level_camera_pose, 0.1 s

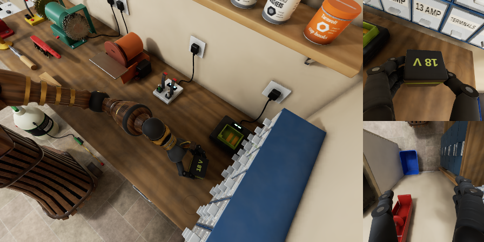R -244 391 -201, 0 100 0, 62 0 78, 126, tips 0 -75 145, 23 74 147, 0 74 147, -23 74 147. L 100 671 168, 68 63 -37, -39 -11 -91, 69, tips 0 44 145, 23 -42 147, 0 -42 147, -23 -42 147. Camera 751, 6 88 48, 100 -7 0
R439598200500600500562500578126t500500500i500500500m500500500r500500500 L525668292568563463461489409069t500500500i500500500m500500500r500500500

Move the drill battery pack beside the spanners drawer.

L525669294559561447440489421054t500467493i500522497m500523497r500522497
